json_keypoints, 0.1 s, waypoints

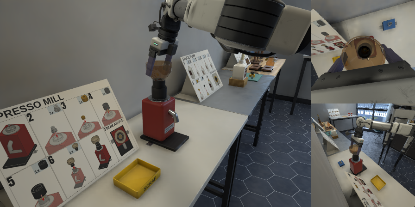R 853 -110 297, 30 -4 -95, -17 -99 -1, 100. Camera 524 583 471, 41 -83 -38, -90 -44 -1
{"arm": {"points": [816.5, -104.9, 410.9, 863.2, -51.2, 297.2, 842.9, -169.3, 296.3]}}

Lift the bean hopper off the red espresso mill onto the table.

{"arm": {"points": [817.0, -105.2, 411.3, 863.4, -52.9, 297.6, 842.6, -167.6, 296.2]}}
